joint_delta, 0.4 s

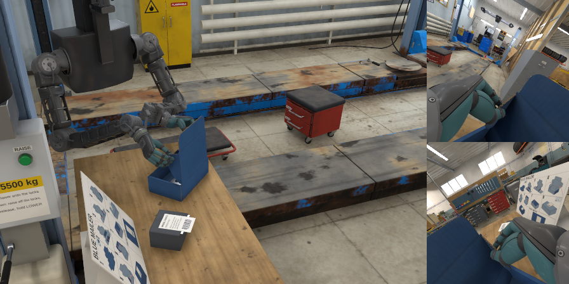R joints 23 8 -32 101 -15 -58 106, 657 -37 1007, 62 62 -49, 71 -71 -1, 2, tips 19 41 123, 22 59 126, 4 56 126, -12 61 120. L joints 27 12 -48 105 -42 -108 143, 576 148 1002, 87 7 -49, 8 -100 -1, 0, tips 19 -40 123, 21 -56 127, 3 -53 125, -12 -55 121. Torso joints 378. Base. Camera 1816 -772 1879, -67 55 -51, 63 78 1

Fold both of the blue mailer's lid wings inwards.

R479530482523499527535499t495513494i499485494m500491496r500500500 L484501481508482511523500t495487495i498518493m501507496r500501499 B500500500
